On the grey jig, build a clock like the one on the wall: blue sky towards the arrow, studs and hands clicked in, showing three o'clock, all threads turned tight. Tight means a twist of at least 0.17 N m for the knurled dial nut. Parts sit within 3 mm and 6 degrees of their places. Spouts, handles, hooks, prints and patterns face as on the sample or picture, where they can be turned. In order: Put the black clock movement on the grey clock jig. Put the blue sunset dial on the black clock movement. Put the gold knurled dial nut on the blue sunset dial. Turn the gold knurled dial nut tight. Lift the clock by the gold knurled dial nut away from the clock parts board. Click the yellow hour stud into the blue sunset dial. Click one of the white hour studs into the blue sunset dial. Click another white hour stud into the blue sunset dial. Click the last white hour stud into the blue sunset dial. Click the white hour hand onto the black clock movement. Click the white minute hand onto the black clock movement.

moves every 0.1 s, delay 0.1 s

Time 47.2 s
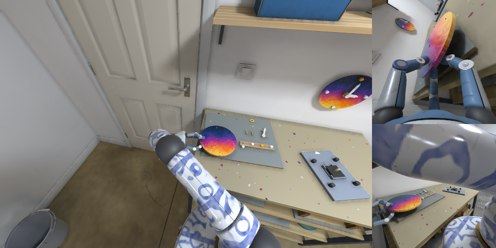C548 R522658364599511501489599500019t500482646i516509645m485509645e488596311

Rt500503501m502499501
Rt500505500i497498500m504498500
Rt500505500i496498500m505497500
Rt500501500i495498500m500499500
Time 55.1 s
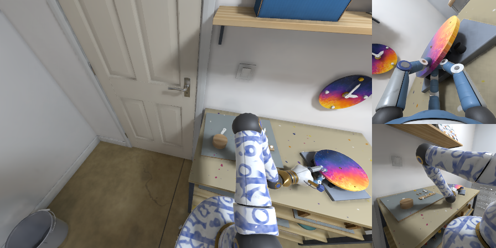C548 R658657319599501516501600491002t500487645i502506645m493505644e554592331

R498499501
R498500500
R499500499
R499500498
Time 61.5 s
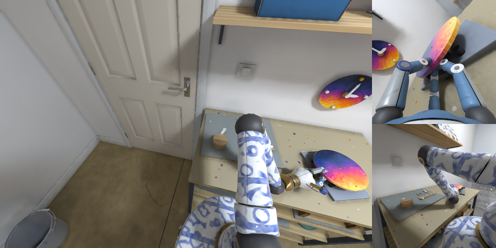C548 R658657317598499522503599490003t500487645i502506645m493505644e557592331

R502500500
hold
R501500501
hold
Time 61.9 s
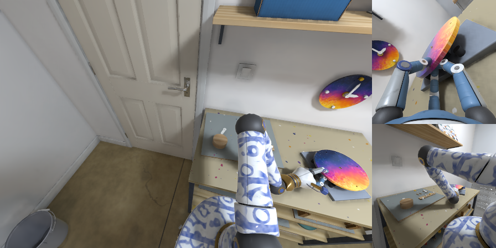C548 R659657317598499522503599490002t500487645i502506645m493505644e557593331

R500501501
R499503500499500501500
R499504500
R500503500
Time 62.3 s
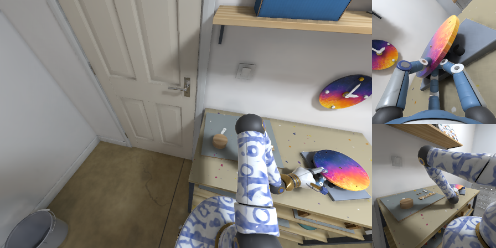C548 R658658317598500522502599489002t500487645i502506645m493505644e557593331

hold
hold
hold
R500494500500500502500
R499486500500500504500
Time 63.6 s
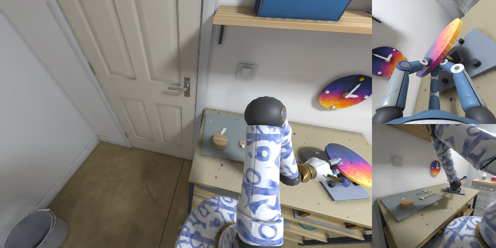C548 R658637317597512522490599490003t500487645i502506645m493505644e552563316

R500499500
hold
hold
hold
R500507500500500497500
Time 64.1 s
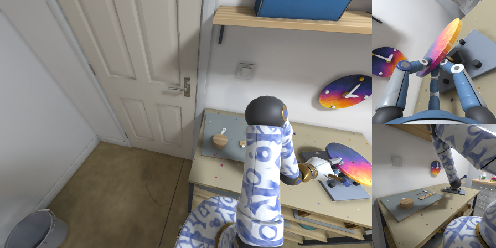C548 R658637317597512522490599490003t500487645i502506645m493505644e552563316

R500516500500500494500e502530522
R500524501500500492500e504544527
R500529500500500491500e507551526
R500527499500500493500e507543519
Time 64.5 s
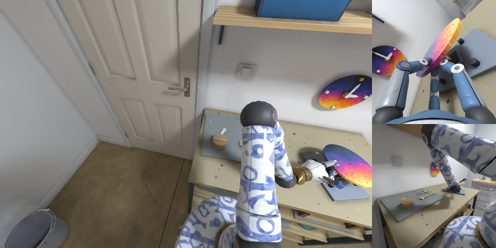C548 R658645317598503522499599490003t500487645i502506645m493505644e554580326

R500521499e505529511
R500515499
R500512500
R500508500
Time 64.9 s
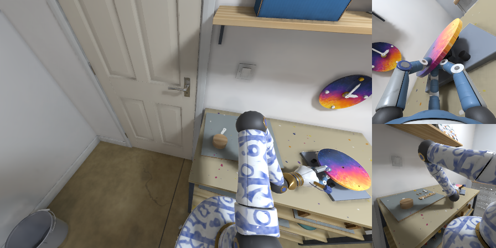C548 R658654317598499522503599490003t500487645i502506645m493505644e556590330

R500504500
R500502501500499499500
R500502500
R500502500500500500500
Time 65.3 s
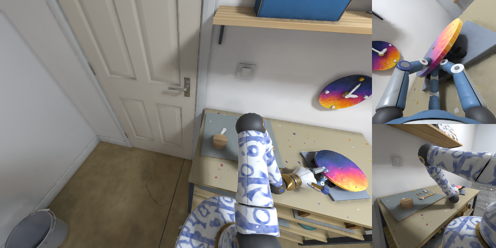C548 R658656317597499522503599490003t500487645i502506645m493505644e557592330

R500503500
R500503500
R500503500499500500500
R500503500
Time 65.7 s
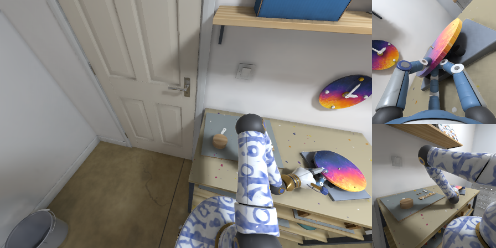C548 R658657317598500522502599490003t500487645i502506645m493505644e557593331

R500503500500500501500
hold
hold
hold
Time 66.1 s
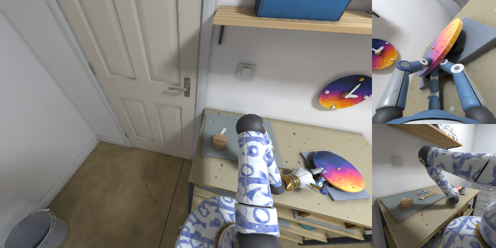C548 R658659317598501522501599489003t500487645i502506645m493505644e557593331

R500500500499500502500t500516492i482487486m517489488
R500500500499500505500t500501500i499500500m501500500
R501500500499500507500t500499500i501500500m500501500
R501500500499500506500t500499499i501501499m499501499
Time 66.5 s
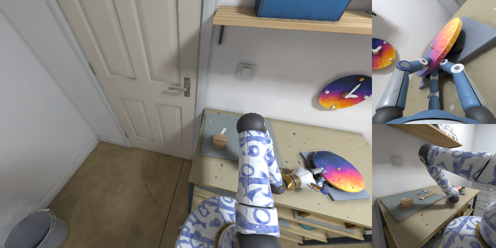C548 R658659317597507522496599488006t500486646i503507646m492506645e558588329

R497500498499500504500t500499499i501500499m499500499
R492500497t500498499i502500499m499500499
R490500498t500491500i513504500m493503501
R489499498t500496501i512502501m496501502
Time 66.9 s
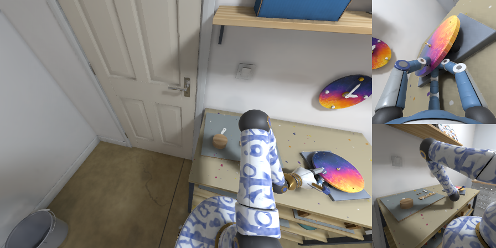C548 R656659316597512522491599487011t500483645i506509645m490507644e556585328

R487497497t500492501i518505501m492504502
R486492497i516504500m492504502
R491477498t500497500i514503499
R497462499t500499500i503500500
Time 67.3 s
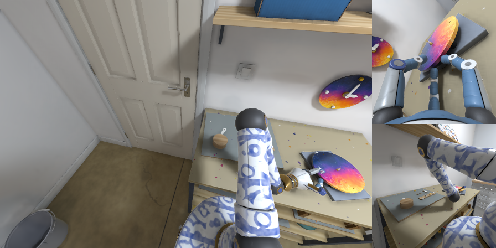C548 R651656315597512522491599487035t500474646i525514646m481512646e552579326

R499459499i496499501m498501500
R500464500
R501474500e490477485
R500483500i498499500e492487491
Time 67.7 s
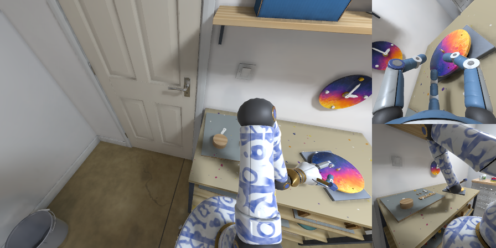C548 R650640315597512522491599487037t500474646i524514647m478513647e548564317

R500491501e497494495
Re500499499
hold
hold
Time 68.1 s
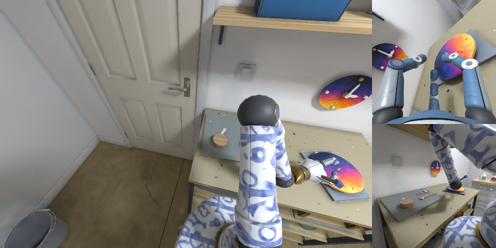C548 R650637315597512522491599487036t500474646i523513647m478513647e547562316

Rm499500500
Rt500492503i507504503m493504503
Rt500474505i522513505m477513505
Rt500456502i537522502m462522502
Rt500457498i539523497m461523497
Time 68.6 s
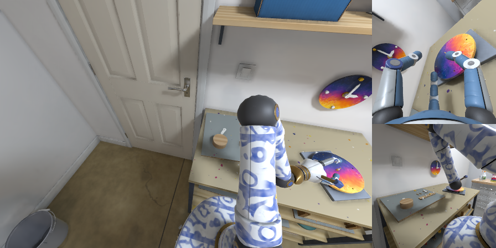C548 R650637315597512522491599487086t500447652i544525652m456525652e547562316

Rt500473496i527516495m473516495
Rt500485496
hold
Ri502501499
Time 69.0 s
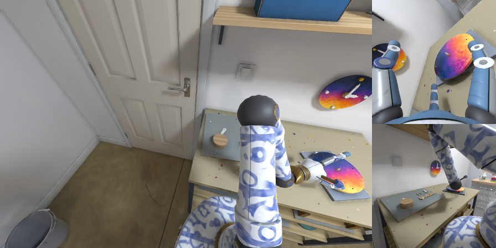C548 R650637315597512522491599487142t500418647i570541647m430541647e547562316

Rt500501500 B500499500
Rt500501500 B504491500
B510477500
B515464499
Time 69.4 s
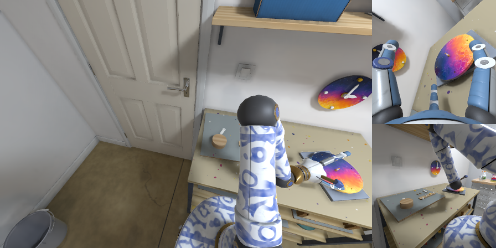C548 R651636315597511522491599487142t500418647i571541647m430541647e548562316

B517458499
B517460499
B513470500
B507484500
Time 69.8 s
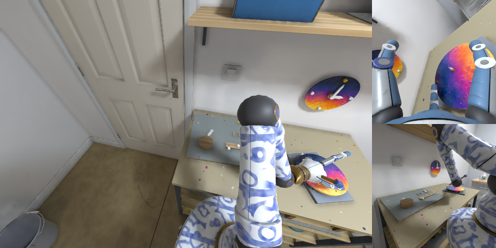C548 R650637315597512522491599487142t500418647i571541647m430541647e546562316

hold
hold
hold
hold
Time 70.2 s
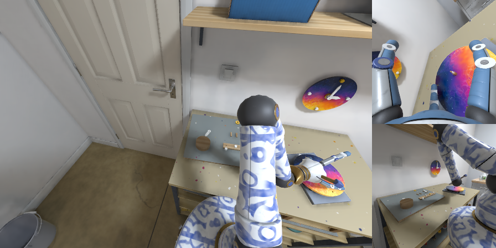C548 R650637315597512522491599487142t500418647i571541647m430541647e547562316

hold
hold
R498492502500500501500t500504500i497498500m503498500
R495485506500500503500t500510500i492495500m508495500
R487487518500500508500t500512500i490494500m509494500
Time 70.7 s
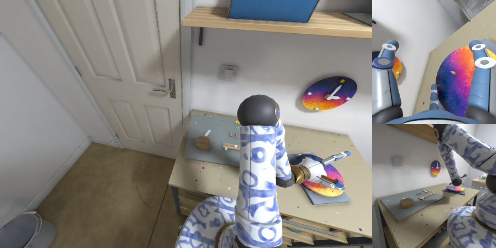C548 R650635316597513522490599487142t500421647i569540647m432540647e545558312

R479495530499501514500t500510500i490494500m508495499
R474502535499501517500t500507500i490494500m508495499
R473506537499501518500t500505500i490494500m509495500
R474507538499501518500t500505500i490494500m510494500e473498491
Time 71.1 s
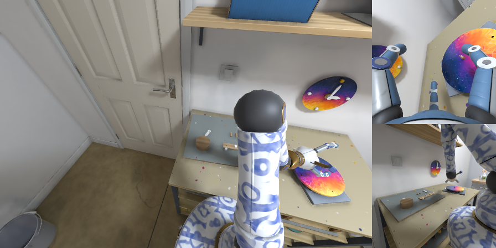C548 R641634329592533520469594486114t500434647i555532647m444532647e535548301

R474507536499501517500t500506500i490494500m510494500e467508501
R476505533499501515500t500507500i490494500m510494500e472510505
R480504530499501513500t500508500i490494499m510494500e497498497
R482506528499501512500t500508500i490494495m510494497
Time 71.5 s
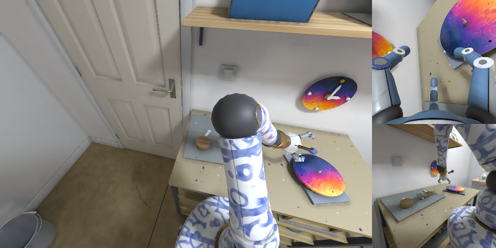C548 R630637344582555518447584485090t500442647i543525647m456525647e526550301

R481508528499501515500t500509500i490494491m510494492
R477508533499502517500t500509499i489494487m510494488
R474507536498502518500t500509497i490494490m510494489
R473508537498502518500t500511493i491495495m510495494
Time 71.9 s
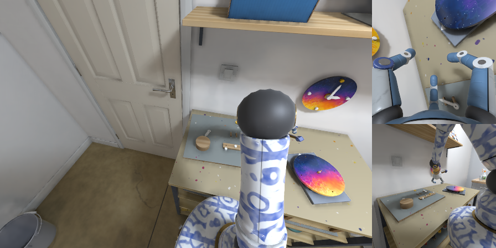C548 R619641358568572515430570486060t500453646i529516635m470517637e542545297

R474509536498502519500t500512489i497498499m503498497
R474509536497502519500t500512489i497498500m503498499
R475509536497503518500t500510493m503498500
R475510536497503518500t500508497m503499500
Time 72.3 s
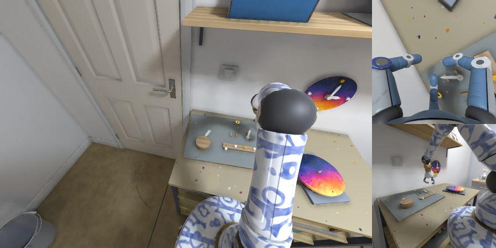C548 R607644375546588510413547487041t500469634i523513633m476514633e552551304

R475510537497503518500t500501502i497498499m503499499
R475510537497503518500t500503500i488493493m512494493
R475511536497503517500t500498499i500501500m500499500
R476512535497503517500t500503498i502502501m498501501
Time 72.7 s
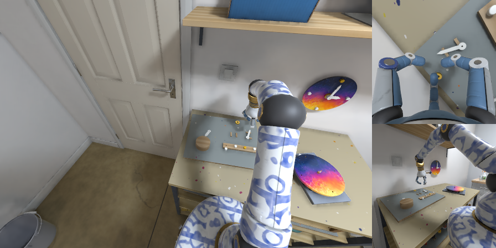C548 R594648391521598504403522489026t500474634i516509629m484510629e560565316

R479514531497503515500t500502499i506504503m494503503
R484516524497503512500t500502500
R491517513
R497515504500500502500
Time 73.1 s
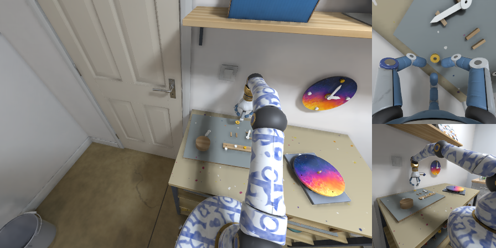C548 R585654404501600500400501493033t500475632i521513632m478512632e565584326

hold
hold
R500500500
hold
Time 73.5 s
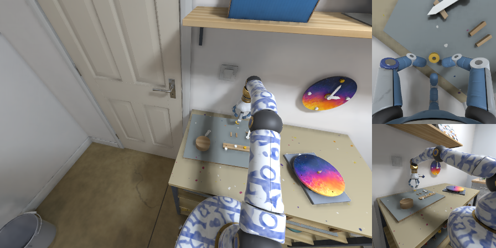C548 R585656404500600500400500492034t500475633i521513632m478512632e565585326

hold
R500508500
R499516501501500500500
R499518501
R499516500t500504500i498499500m502499500
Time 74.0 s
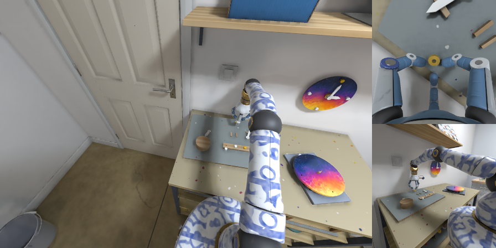C548 R585662405500600501400500492034t500475633i521513632m478512632e565586327

R500512499t500506500i496498500m504498500
R500507500i496497500
R500502500t500504500i496497500m504498500
Rt500498500i496497500m504498500
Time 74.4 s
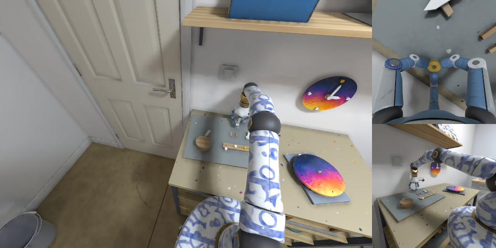C548 R585666404500600501400500492024t500481633i518510632m482511632e565587327

Ri499499500m499500500
Rt500501498i497499498m503498498
Rt500504498i496498497m504498497
Rm505498498
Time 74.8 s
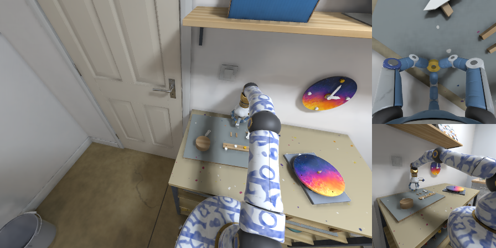C548 R585666404500600501400501492022t500480632i516509632m483509632e565587327

R500498500
R502491498
R505484494i496498498m504498498
R515482482t500503499i495497498m505497497
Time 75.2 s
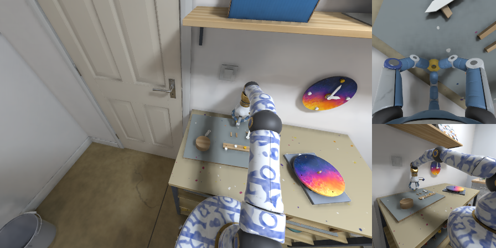C548 R586662403501600501400501492022t500481632i516509632m483509632e565584326

R526483470500499501500t500504498i495497497e509464480
R531486462500498501500i494497497m506497496e511463476
R533489460500498500500t500505497i494496496m507496496
R533491461499498500500t500506497i493496495m508496495
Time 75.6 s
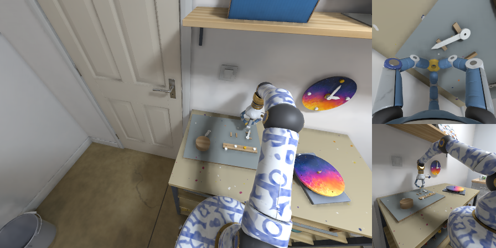C548 R598656388500600502401500490022t500481632i516509632m483509632e570568315

R533491461499498500500m509496495
R533492461500498500500i493495495
R533491460500497500500
R533491461
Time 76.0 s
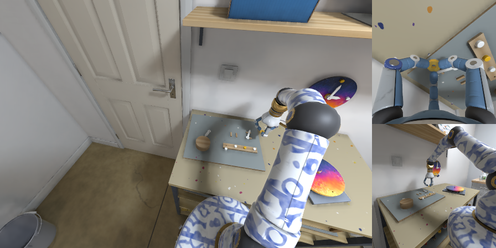C548 R613653370500600502401500486021t500481632i515509632m483509632e576559304

R533492461499498500500
R533492461499498500500
R533491461499498500500
R533492461500498500500
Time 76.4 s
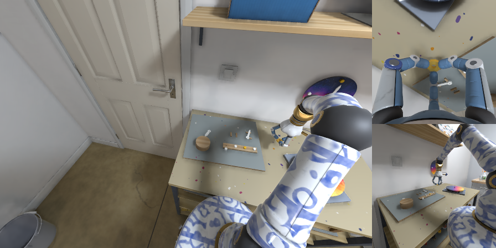C548 R627649353500600502401500483021t500481632i516509632m483509632e582553294

R533492461500498500500
R533492461500498500500
R533492461500498499500
R533492461499498499500
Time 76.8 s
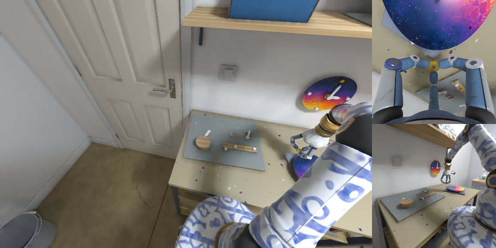C548 R642646335500600502402501480021t500481632i516509632m483509632e586551285

R532493462499498500500
R528497466500498500500e509501489
R523501472
R513507484500499500500
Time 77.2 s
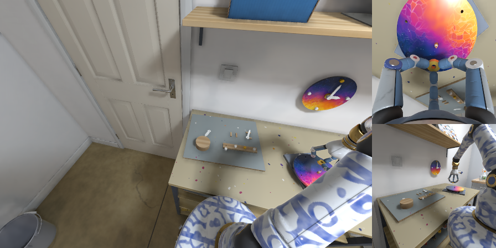C548 R654644320500600502403501477021t500481632i516509632m483509632e591551279

R505510494
R500507500
R499502500499500499500
hold
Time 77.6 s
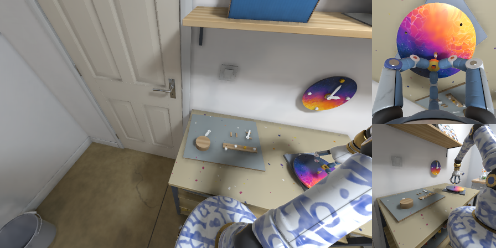C548 R656647319500600502403501477021t500481632i516509632m483509632e592552279

R500500500500500500500
hold
hold
hold
R499508498501500499500
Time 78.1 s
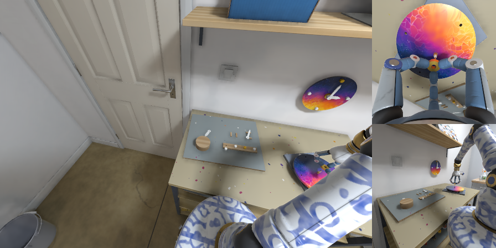C548 R656647319500600502403501477021t500481632i516509632m483509632e592552279

R499516496501500498500
R500517497501500498500
R500514499t500506496i494495496m510497494
R500509500
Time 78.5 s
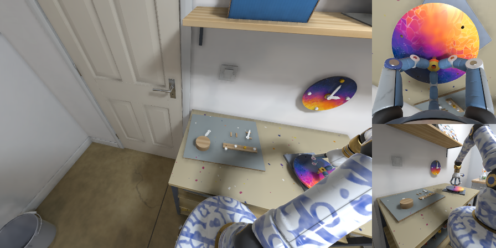C548 R655654318502600503403503477021t500481632i516509632m483509632e593553279

R500504500
R500502500
R500503500
R500503500
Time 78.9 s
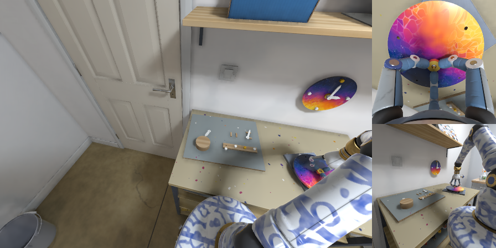C548 R656656318503600503403503477022t500481632i516509632m484510632e594553280

R500503500
R500503500
R500502500
Ri494496497m507497496
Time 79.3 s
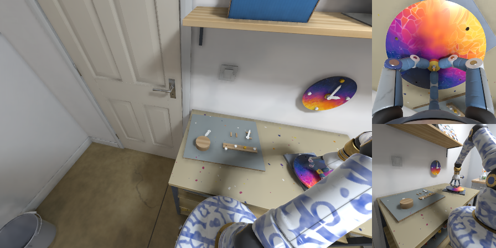C548 R656657318503600503403503477022t500481632i516509632m484510632e594554280

Rt500505497i495497497m506497496
Ri494496497m507497496
Rt500506496i493496496m508496495
R500501500500502500500
R500501499500511500500t500508495i491494495m510495494
R500501499501522501500
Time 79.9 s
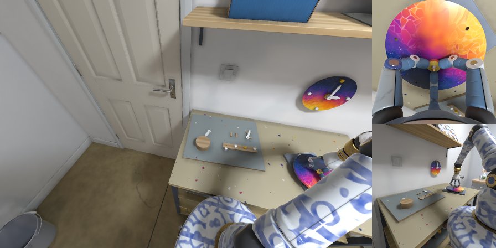C548 R656657318503600503401503484022t500481632i516509632m483510632e594554280

R500501500501535501500m511495493
R500501500501546501500
R500501500501551501500
R500500500501551502500
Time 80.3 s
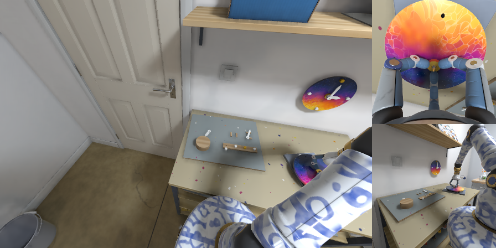C548 R656657318503600503411501546021t500481632i516509632m483510632e592554284

R500500500501551502500
R500500500501551501500
R500500500501550501500
R500500500501550501500
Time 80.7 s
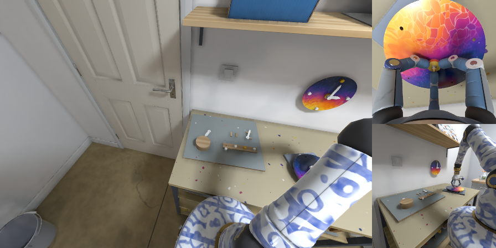C548 R655657318502600503469498595021t500482632i516510632m484510632e589555289

R500500499501551501500
R501500499501551501500
R501500499501550501500
R500500500502550501500
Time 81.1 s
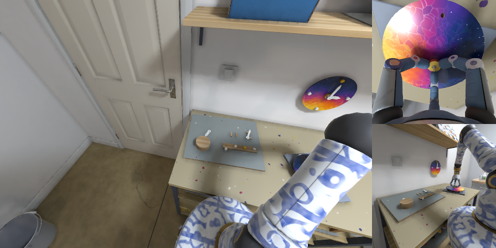C548 R656657318502600503545497589022t500482632i516510633m484511632e587556294

R500500500502550501500
R500500500501550501500
R500500500501550501500i490494493m510493493
R500500499501551501500
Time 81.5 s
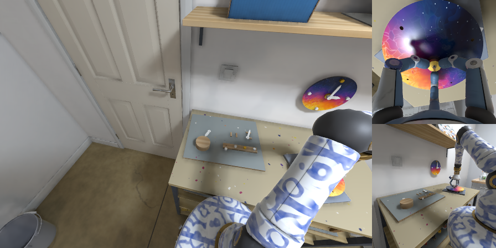C548 R655657318502600503595497532022t500482632i517509633m484511632e584558298

R500500499501551501500
R500500499501550501500
R500500499502550501500
R500500500502550501500
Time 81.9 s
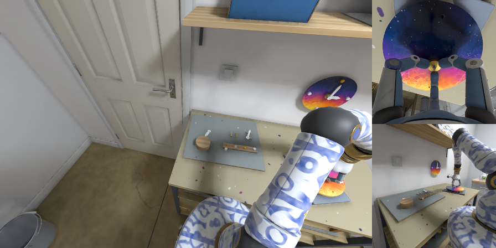C548 R655657318502600503590499456022t500482632i517509633m484511632e581561303

R500500500501550501500
R500500499501550501500
R500500499502551501500
R500500500502551501500
